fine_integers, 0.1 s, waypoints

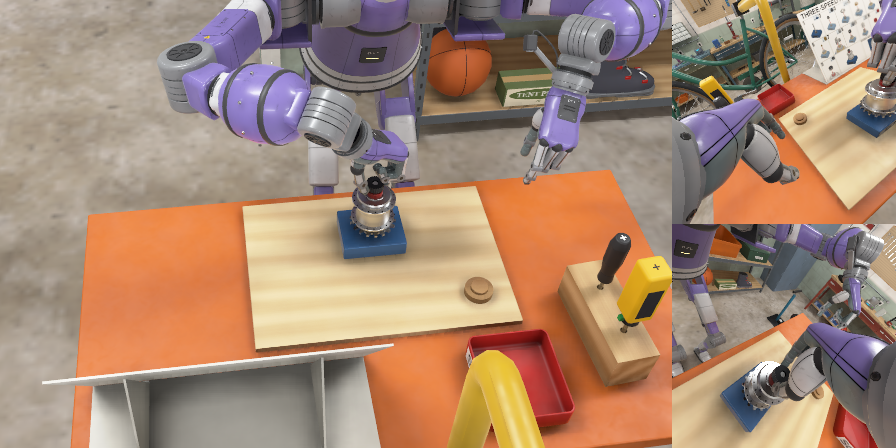R 493 -60 153, 0 0 -100, -40 91 0, 14, tips 14 26 125, 15 67 126, 6 43 74, -10 40 66. L 473 201 158, -5 -26 -97, -98 17 0, 33, tips 15 -13 124, 15 -80 126, 6 -44 74, -10 -40 66. Camera 1425 -242 1119, -66 8 -75, 10 99 2
49302,-5968,15297,-6498,30716,-29,1401,1437,2592,12465,1496,6687,12555,628,4300,7397,-987,3983,6572,47308,20083,15842,18815,-22437,2498,3316,1450,-1348,12436,1507,-7975,12585,574,-4352,7380,-1000,-4016,6601

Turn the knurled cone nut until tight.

49348,-5976,15221,-6450,30747,-80,1201,1537,2792,12465,1496,6487,12555,621,4316,7426,-986,3991,6535,47409,20141,15901,18814,-22428,2499,3327,1459,-1325,12436,1506,-7991,12586,669,-4310,7330,-1002,-4010,6555
